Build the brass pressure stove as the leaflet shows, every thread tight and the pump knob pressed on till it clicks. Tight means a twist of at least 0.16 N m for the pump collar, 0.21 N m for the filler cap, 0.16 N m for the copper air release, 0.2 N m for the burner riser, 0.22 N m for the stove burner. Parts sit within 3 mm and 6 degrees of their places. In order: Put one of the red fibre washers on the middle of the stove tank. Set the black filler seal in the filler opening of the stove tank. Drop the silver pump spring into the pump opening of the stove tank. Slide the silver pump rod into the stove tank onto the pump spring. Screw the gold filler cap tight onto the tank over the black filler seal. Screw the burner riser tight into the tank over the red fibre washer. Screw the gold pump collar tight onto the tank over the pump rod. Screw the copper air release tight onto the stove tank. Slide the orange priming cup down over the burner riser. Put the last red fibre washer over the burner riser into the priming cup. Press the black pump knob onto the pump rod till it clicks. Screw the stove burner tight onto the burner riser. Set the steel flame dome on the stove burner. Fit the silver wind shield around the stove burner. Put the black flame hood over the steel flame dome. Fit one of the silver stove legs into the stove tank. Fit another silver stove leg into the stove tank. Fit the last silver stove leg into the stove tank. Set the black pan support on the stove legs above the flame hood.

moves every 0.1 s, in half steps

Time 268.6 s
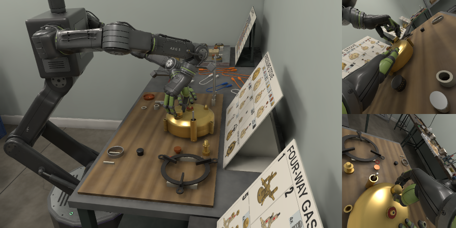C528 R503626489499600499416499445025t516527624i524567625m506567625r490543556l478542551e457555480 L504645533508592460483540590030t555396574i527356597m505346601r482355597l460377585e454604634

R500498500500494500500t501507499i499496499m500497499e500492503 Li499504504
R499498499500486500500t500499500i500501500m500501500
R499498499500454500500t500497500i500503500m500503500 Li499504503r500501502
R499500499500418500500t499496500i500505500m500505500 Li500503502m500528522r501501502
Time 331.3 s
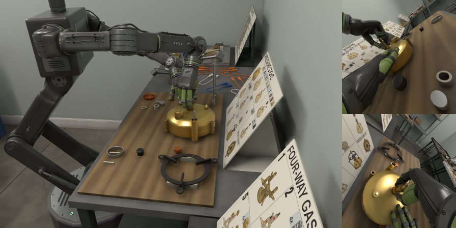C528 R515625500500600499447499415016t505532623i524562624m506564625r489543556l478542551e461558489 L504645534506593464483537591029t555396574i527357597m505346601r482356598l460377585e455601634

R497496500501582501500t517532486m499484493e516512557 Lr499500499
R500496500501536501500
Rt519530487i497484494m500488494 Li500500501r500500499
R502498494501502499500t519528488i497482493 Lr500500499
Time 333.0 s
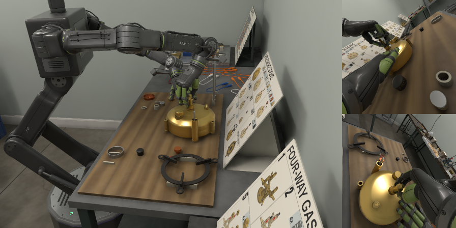C528 R513624501498600499420498441004t508541621i525563625m506556623r490542557l478542551e464560497 L504645534506593464483537591030t555396574i527357597m504346601r482355597l460377585e455601634

R506506490t507482503i500508500m501514502r500498508l501497506 Li500499497
Rt507480504i500508501m501515503l500499506 Li500499496
Rt509480503i499507500m500508501r500500504 Li500498495
Rt507487501i499502500m500502500l500500502 Li500497494
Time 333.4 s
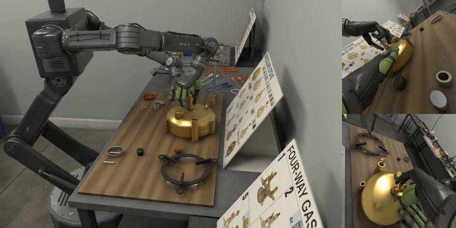C528 R514625499499600499420499440035t515522624i524571625m506572625r490540565l478539558e463560497 L504645534506593464483537591030t555396574i527356595m505346601r483355597l460377585e455601634

R499500501t501498500 Li500500501
R497498503500496500500t498504500r500500501 Li500502503r499501501
R496498499500492500500 Li500502504
R494500498500480500500 Li500501502r500501502
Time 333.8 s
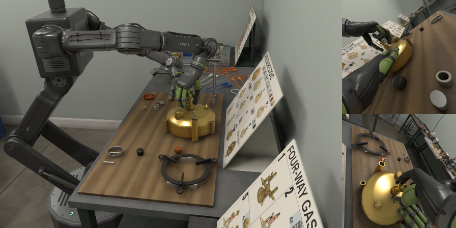C528 R514625500499600499421499439036t516520624i524571625m506571625r490540566l479539559e463560496 L504645534506593464483537591030t555396574i527356595m505346601r482355597l460377585e455601634

R496500499500450500500 Lr500501502
R497498500500422500500
R499498501500410500500e479462454 Li500501501r499500500
R500500500500410500500 Lr500501501
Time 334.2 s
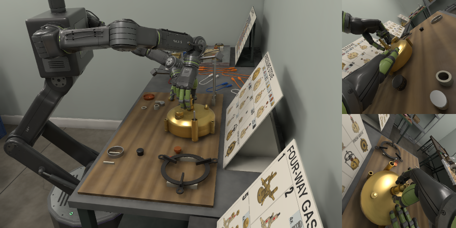C528 R513625500500600499461499408034t515522624i524571625m506571625r490540566l479539559e460554487 L504645534506593464483537591030t555396574i527356596m505346601r482354597l460377585e455601634

R500500500500410500500 Li500501501r500501501
R499498499500410500500e467470447 Lr500501500
R499498499500412500500
R499498501501422501500 Li500501502r500502502
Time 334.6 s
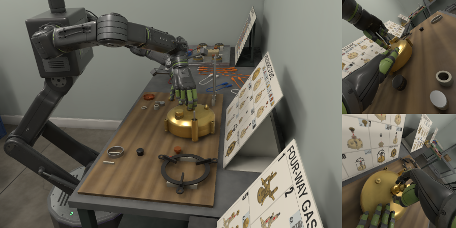C528 R513625500500600499527499404034t515522624i524571625m506571625r490540566l479539559e453548476 L504645534506593464483537591030t555396574i527356596m504346601r482355597l460377585e455601634

R499498501501456501500
R500498500500486500500 Lr501502503
Lr501502502
R500500500
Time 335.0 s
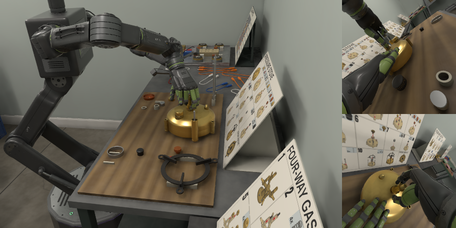C528 R513625500500600499546499411034t515522624i524571625m506571625r490540566l479539559e450547472 L504645534506593464483537591030t555396574i527356597m505346601r482355597l460377585e455601634

hold
Rt500502500i500498500m500498500 Lr500502502
Rt500512500i500489500m500489500 Li500501501r500502503
Ri500489500m500489500
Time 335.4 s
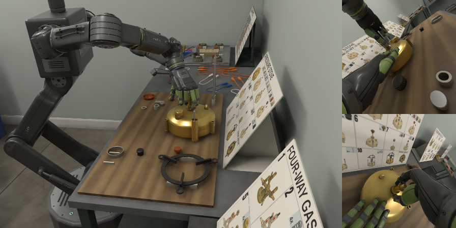C528 R513625500500600499546499411022t515528625i524566626m506565625r490540566l479539559e450547472 L504645534506593464483537591030t555396574i527356597m505346601r482355598l460377585e455601634

Rt500502500i500499500m500499500 Li500501500r500502502
Rt501510496i499496498m500499498r500500499l500500499 Li500502500m500529523
Rt503524490i498489495m499492495r500500497l501500497 Li500501499
Rt504532486i497484494m499487494 Li500500498
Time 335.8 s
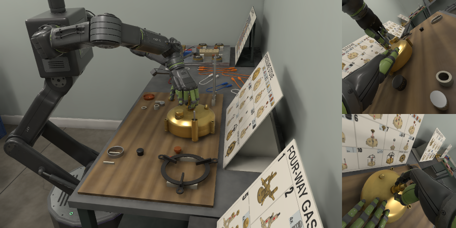C528 R513625500500600499546499411019t515531623i524566625m506563624r490540564l479539557e450547472 L504645534506593464483537591030t555396574i527357596m504346601r482355597l460377585e455601634

Rt504530487r500500497l501501497 Li500500499r501502503
R501496499500502500500t504530487i497482494m500487495r500500497 Li501499497
R501496499500528500500t505530487l500500498e514500520 Li500500501r501502503
R501498499501566499500r500500497l500500498
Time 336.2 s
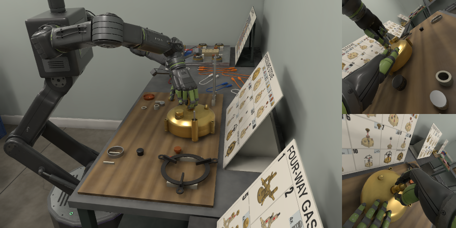C528 R513625500500600499539499408018t513531623i523565625m506563624r490540561l479540555e452547474 L504645534506593464483537591030t555396574i527356594m504346601r482355597l460377585e455601634

R500498500500588500500m499487494l500500498e537516557 Li500500502r501502502
R499498499500594500500t509531487r500501497l500501498
R500496500500576500500t512531487l500501498 Li500501501
R500496500500552500500
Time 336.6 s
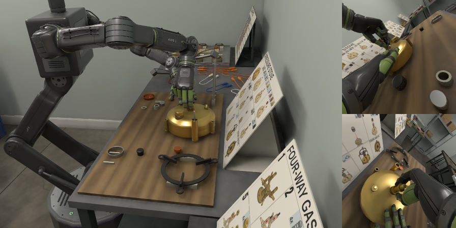C528 R513625500500600499473499404013t507533622i523564625m506559623r490541558l479541552e458552485 L504645534506593464483537591030t555396574i527356596m504346601r482355597l460377585e455601634

R501496499500536500500t515530487r500501498l500501499
R503496497500530500500t516529487i498483494m500492496 Li499501502
R505498497500530500500 Lm501530523
R505498497500532497500t516528487i497482493m500495498r499501499
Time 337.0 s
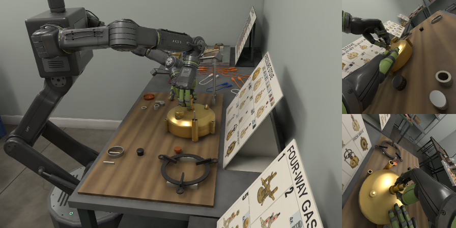C528 R513625501499600499452499412009t508536622i525564625m506556621r490542556l478542551e460555489 L504645534506593464483537591030t555396574i526356596m504346601r482355597l460377585e455601634

R505496494500550497500e513514528 Li500501501
R507498493499574499500t517525488i496481493m500498499e515524543
R507502493499562499500t509521491i497482495m500493498r500501500
R507502493499530499500t510520492i498484495m500493498
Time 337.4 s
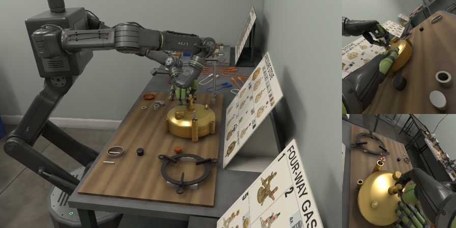C528 R513624501499600499421498439000t507544619i524561625m506554622r490543556l478542551e463559495 L504645534506593464483537592030t555396574i526356596m504346601r483355597l460377585e455601634

R508502491501508499500t510518493i498485495
Rt511517494 Li500501501
Rt510514496i497486496m499495498
R501500499500500500500t510510497i497488497m499496499
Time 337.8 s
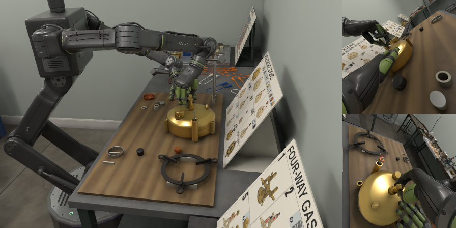C528 R513624501498600499420498440000t507544620i524561625m506554622r490543556l478542551e463560496 L504645534506593464483536592030t555396574i526356597m504346601r483355597l460377585e455601634

Rt510511497 Lm502529523r500502502
Rt510512496i498487496m500495498
Li500501502
R504504496
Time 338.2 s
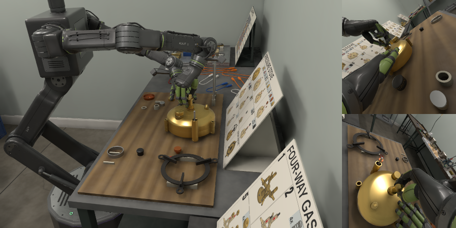C528 R512624501498600498420497440000t509543621i525561626m506554623r490543556l478542551e463559496 L504645534506593464483537591030t555396574i527356597m504346601r483355597l460377585e455601634

R501500499500500500500 Li500501501
hold
Lm502530523
Rt508510497i497489497m499496499
R504502496503498497500t505506498i498494498m500498499
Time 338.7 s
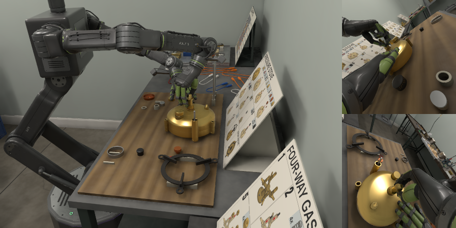C528 R512624501497600497420496440000t509543621i525560626m506554623r490543556l478542551e463559497 L504644534506593464483537591029t555396574i527357598m504346601r483356598l460377585e455601634

R506506490504492496500t501501500i500499500m500499500 Lr500502502
R509508487504474496500t500498500i500502500m500502500 Li500500499
R508508488503444497500t501496501i500503500m500504500
R505506491501420499500t504490501i500506499m500508500r500499501l500499501 Li501500498r500502503
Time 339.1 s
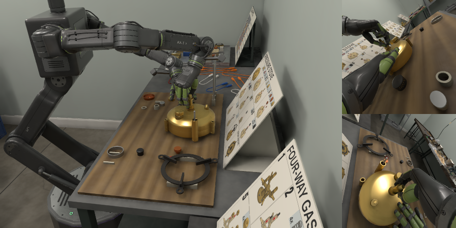C528 R513624500499600499429498430003t506542620i525563626m506556623r490543556l478542551e462557493 L504644534506593464483537591029t555396574i527357598m504346601r483356598l460377585e455601634

R504506493501410499500t508481503i500510499m501515501r500500503l501498503e477462450 Li501500498m502529522
R503506497503408500500t510478503i499508499m500513501r500499504l501498505e473462449 Li501499497r499501502
R501506499501406501500t512478504i499503500m500507502r500499503 Li500498495
R500504500500406500500t509487502r500497504 Li500497494r499501501
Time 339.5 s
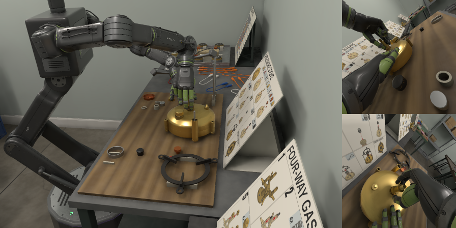C528 R513625500500600499486499401034t514523623i524572625m507570624r490542560l479539555e457550482 L504644534506593464483537591029t555396574i527357597m505346601r482355598l460377585e455601634

R499498501500408500500t501501501r500498504l500500502e461476441 Li500497494
R497498500500424500500t497506500i500499500r500498503 Li500500501m501529523r500501501
R497498500500458500500t496507500r500500502l500500502 Li500502504r500501500
Rr500500502 Lm501528523
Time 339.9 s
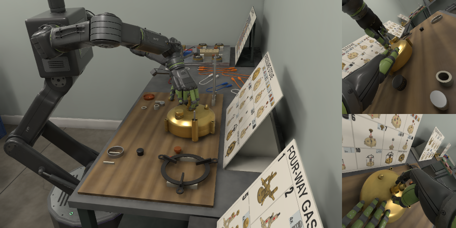C528 R512625500500600499545499411035t516521624i524571625m506571625r490539564l478539558e450547472 L504645534506593464483537591031t555396574i527355594m505346601r482355597l460377585e455601634

Rl500500502 Lr500502502
Rr500501501 Lm501529523
Rt500509500i500490500m500490500 Li499501502r500503503
Rt500512500i500488500m500488500 Lr500502503
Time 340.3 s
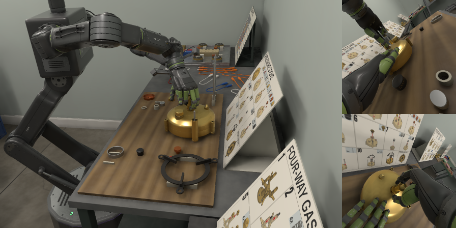C528 R513625500500600499546499411029t515524625i524569626m506568626r490540566l478539559e450547472 L504645534506593464483537591031t555396574i527355596m505345600r482355597l460377585e455601634

Rt500503499i500498499m500498499 Lm501530523r500502503
Rt501510497i498496498m500498498r500500499l501500499 Li500503503m501530523
Rt503523491i498489496m499492495r500500497l501500497 Li500504504r500502502
Rt504532486i497483494m499486493 Li500503502r500502502
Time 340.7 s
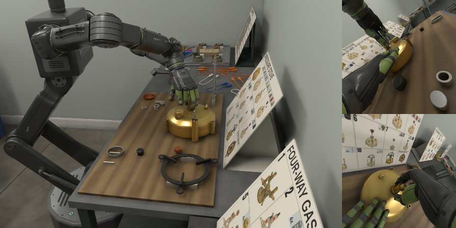C528 R512625500500600499545499411019t515530624i524566625m506563624r490540565l479539558e450547472 L504645534506593464483537591029t555396574i527357597m505346601r482355598l460377585e455601634

Rt504528488m499488494r500500497l501500497 Li500501500r500501501
Rt503522493i498486496m500491497r500500497 Lr500501501
R501498499500514500500t503521493m500492497l501501498
R501498499500550500500r500500497l500500498 Li500499500
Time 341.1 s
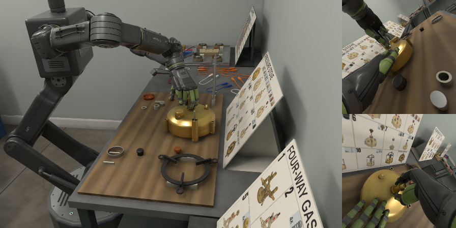C528 R512625500500600499544499410018t515531624i524566625m506561624r490540561l479539555e451547473 L504645534506593464483537591029t555396574i527357597m505346601r482355598l460377585e455601634

R500498500500580500500l500500498e536514553
R500498500500592500500t506526490i498487496m500491496r500501497l500500498 Li500501502
R500498500499596499500t509529488i497485495m500490496l500501498 Li500501501m501529523r501502502
R500498500500596500500t512531486i497484494m499489495e529530555 Li500500499
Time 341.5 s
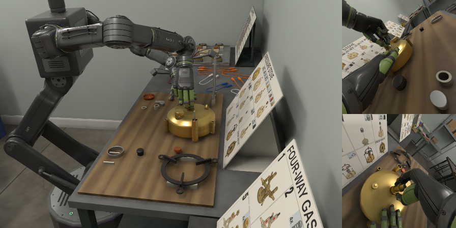C528 R513625500500600499480499402013t507533623i525563625m506559623r490541558l479540552e458552484 L504645534506593464483537591030t555396574i527356597m505346601r482355597l460377585e455601634

R501498499500596500500t515530487r499501498l500501499 Li500500499
R504498496499594499500i497483493l500501499 Li500501501m501529523
R504502496499580499500t511519492i497483494m500492497r500501499 Lm501529523
R505502494501544499500r500502499
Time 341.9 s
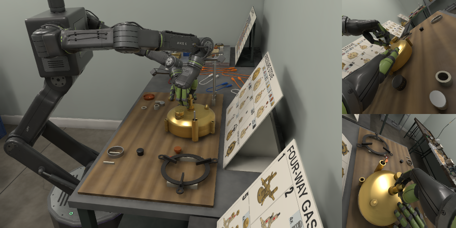C528 R513625500499600499424498435000t507546618i525561624m505555622r490542556l478541551e463559494 L504645534506593464483537591030t555396574i527356596m504346601r482355597l460377585e455601634

R507500493501514499500t510516493
Rt510514495i496485495m500492496
Rt511512496i496486495m500493497
R501500499500500500500t511511496m500494497
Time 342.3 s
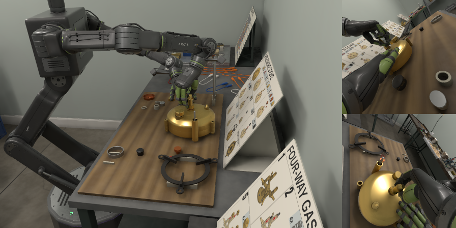C528 R513624500499600498421498439000t506546618i524561625m506555622r490543556l478541551e463560496 L504645534506593464483536592030t555396574i527356596m504346601r482355597l460377585e455601634

Rt511512496
Rt510513495i498485495m499492497
Rt509514495i498486495 Li500501502
Rt506510497i499490497m500495498
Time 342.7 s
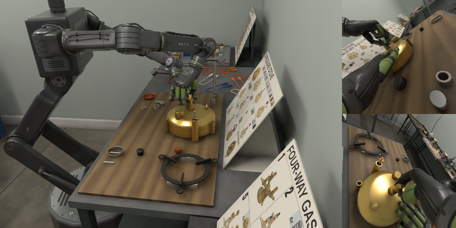C528 R512624501498600497421497439000t508545619i524561625m505555623r490543556l478541551e463560496 L504645534506593464483537591030t555396574i527356596m504346601r482355597l460377585e455601634

R505502491504500498500t502503499i499497499m500499499
R508504488504502498500t500499500i499501500m501502500 Li500500501m502530523
Rt501497500i499503500m500503500 Li500501501
Rt503493501i500505500m500506500
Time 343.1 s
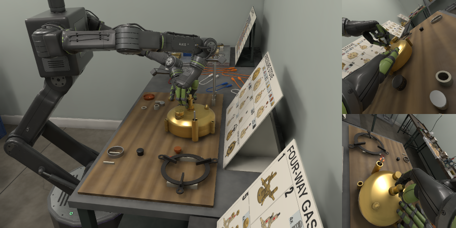C528 R513624500499600499420498440001t504544618i523563625m506557623r490543556l478541551e463560496 L504645534506593464483537591030t555396574i527356597m504346601r482355597l460377585e455601634

Rt508482504i500510500m500512501r500499502l501498503 Li500502502
R502502494501500499500t509477506i500508500m500511502r500498506l500498505 Li499500500
Rt511475506i500503500r500498504l500499504 Lr501501502
Rt514478504m500503501r500498506l500500502 Li500500499
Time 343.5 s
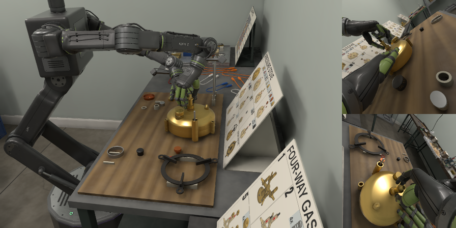C528 R513624500499600499420499440032t512523623i523572625m506569625r490541560l478540555e463560495 L504644534506593464483537591029t555396574i527357598m504346601r483355598l460377585e455601634

Rt508491501r500499505l500500502 Li500500499m501529522
R499498499500498500500t500503500
R499498499500494500500t496508500r500500502 Li499500498m501528522r500502503
R499498499500480500500t496507500r500500501l501500502 Li499500498
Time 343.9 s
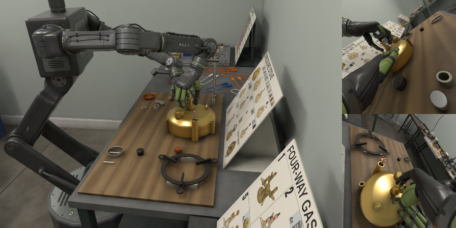C528 R514625499499600499421499439039t518517624i523571625m506570625r490540565l478540557e463560495 L504645534506593463483537591029t555396574i527357598m505346601r483355598l460377585e455601634

R500500500500446500500 Li499500498r500504504
R500498500501416499500 Li500499496r500505505
R499498499500402500500l500500501e476456449 Li500498495r499500500
R497498500500408500500 Li500498495m501527521
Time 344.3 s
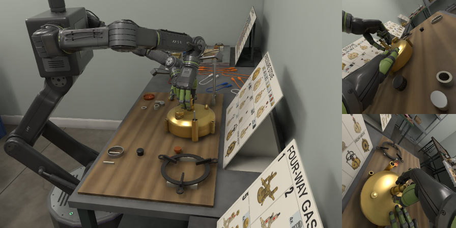C528 R513625500500600499464499407034t515522624i523571625m506570625r490540566l479539559e459554486 L504644534507593463483537591029t555396574i527356596m505347602r483356599l460377585e455601634

R499498501500446500500 Li500500501r500500499
R499498501500482500500 Li500500502r500500499
R501500501 Li500502503m501527522r500500499
Lr500500499
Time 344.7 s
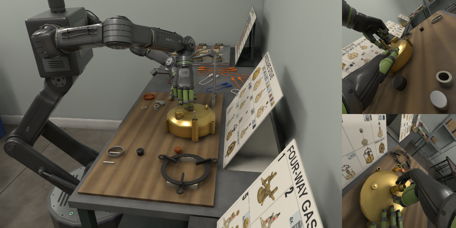C528 R513625500500600499488499401034t515522624i523571625m506571625r490540566l479539559e457551483 L504645534507593464483537591030t555396574i527356596m504346601r483356598l460377585e455601634

Rt500507500i500494500m500493500 Li500501501m501527522r499500498
Rt500512500i500489500m500488500 Li500501502m501527522r499501498
Rt500511500i500489500
R499498499t501507498i500499499m500500499r500500499l500500499 Li500501501
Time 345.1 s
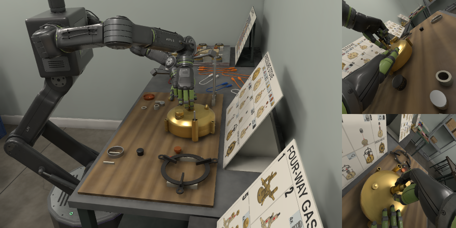C528 R513625500500600499488499401021t515527625i524565626m506562625r490540566l479539559e457551483 L504645534507593464483537591030t555396574i527356596m504346601r482355597l460377585e455601634

Rt502520492i499494496m500497496r500500497l500500498 Li500501501r500498496
Rt504531486i498488494m499491493l501500497 Lm501528523r500499499
Rt504531487i498486495m499490495r500500497 Lr500498500
Rt504531487i497483495m500488496r500500497l501501498 Lm501529523r500499501
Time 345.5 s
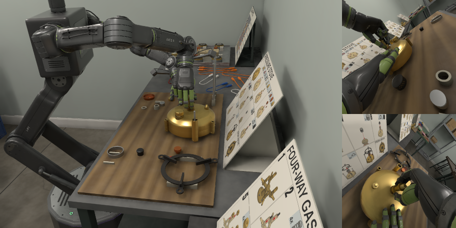C528 R513625501500600499488499401018t515531623i524565624m505561623r490540563l479539557e457551483 L504645534506593464483537591031t555396574i527356596m505345600r482354594l460377585e455601634

R500496494500510500500i497482494r500500497l500500498 Li500502502r500501503
R501498496500550500500t504531487r500500497l500500498 Li500502503
R501498496500588500500i498483494r500500497l500500498
R500498497500606500500t507532486m499489495l500501498 Lm501530523
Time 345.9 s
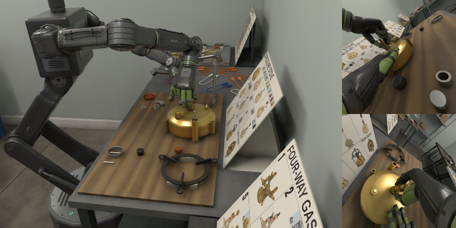C528 R513625500500600499456499410016t509531623i524563624m507561624r490540559l479540554e460555488 L504645534506593464483537591030t555396574i527356596m505345600r482354596l460377585e455601634

R500498497500598500500t511532486r500501498l500501498 Li500502503
R497498497500562500500 Li499503503r501501501
Rt516530488l500501498 Li499504504
Rt517529487i497484494r499501499 Li500501501r501501501
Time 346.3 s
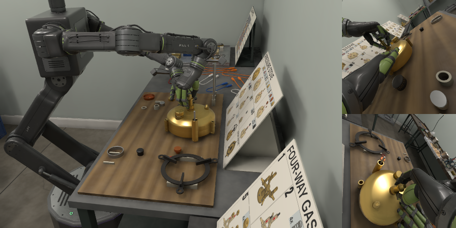C528 R513625500499600500421499439011t507534622i524563624m506557623r490541557l478541552e463561495 L504644534506593464483537591029t555396574i526357598m504346601r483355597l460377585e455601634

Lr500501501
Rt512521493i497489496m500496498e503490505 Li500500499m501528522
R502496491499496499500t503506499i499497499m500499500r501500500 Li500501499
R504496493499484499500t499499500i500501500m500503501r501499501l500500501 Li500501499
